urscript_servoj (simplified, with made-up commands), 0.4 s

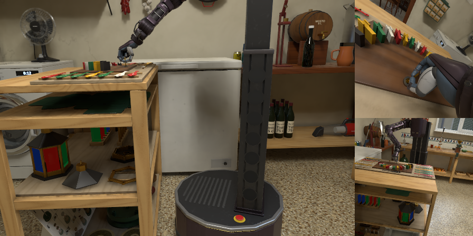R joints 73 24 -118 90 19 -46 107, 525 -14 872, 4 16 -99, 99 10 6, 0, tips 15 29 90, 16 42 92, 6 38 54, -9 35 48, -18 35 44. Torso joints 782. Base. Camera -140 1135 944, 31 -91 -27, -95 -32 -2
servoj([1.2705, 0.4148, -2.0620, 1.5730, 0.3258, -0.8018, 1.8758])
rq_move(255)
set_thumb([0.015, 0.029, 0.090])
set_index([0.016, 0.042, 0.092])
set_middle([0.006, 0.038, 0.054])
set_ring([-0.009, 0.035, 0.048])
set_little([-0.018, 0.035, 0.044])
set_torso([0.782])
set_base([0.000, 0.000, 0.0000])

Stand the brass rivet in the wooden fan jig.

servoj([1.2694, 0.4161, -2.0620, 1.5749, 0.3235, -0.8031, 1.8768])
rq_move(218)
set_thumb([0.013, 0.018, 0.090])
set_index([0.014, 0.057, 0.092])
set_middle([0.006, 0.038, 0.056])
set_ring([-0.009, 0.035, 0.050])
